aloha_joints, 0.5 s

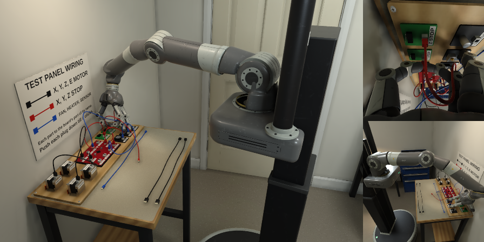R joints 2 79 -23 44 -103 -95 -11, 751 -12 42, -14 45 -88, -98 -22 4, 2, tips 0 -14 160, 30 94 177, 0 11 162, -30 95 176. Torso joints 844. Base. Camera -155 898 694, 43 -78 -45, -88 -48 -1
[0.037, 1.378, -0.395, 0.768, -1.803, -1.656, -0.195, 0.01, 0.000, -0.014, 0.160, 0.030, 0.094, 0.177, 0.000, 0.011, 0.162, -0.030, 0.095, 0.176, 0.844, 0.000, 0.000, 0.000]

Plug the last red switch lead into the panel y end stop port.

[-0.042, 1.345, -0.470, 0.840, -1.857, -1.560, -0.228, 0.00, 0.000, -0.001, 0.151, 0.030, 0.094, 0.176, 0.000, -0.011, 0.148, -0.030, 0.094, 0.177, 0.844, 0.000, 0.000, 0.000]
